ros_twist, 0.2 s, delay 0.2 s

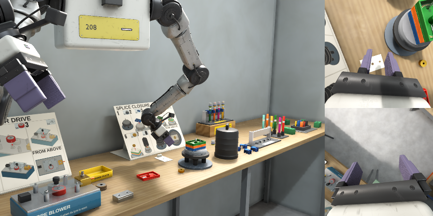R 546 -285 438, 34 46 -82, 88 -46 10, 94. L -236 428 96, 16 62 -77, 97 -26 0, 34. Base. Camera 1092 -363 502, -86 48 -15, 49 87 1

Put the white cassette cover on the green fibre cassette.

right_twist: {linear: {x: 0.000, y: 0.000, z: 0.000}, angular: {x: 0.00, y: 0.00, z: 0.00}}
right_gripper: {position: 0.094}
left_twist: {linear: {x: -0.071, y: -0.044, z: -0.036}, angular: {x: 0.02, y: 0.00, z: 0.62}}
left_gripper: {position: 0.034}
cmd_vel: {linear: {x: 0.000, y: 0.000}, angular: {z: 0.00}}
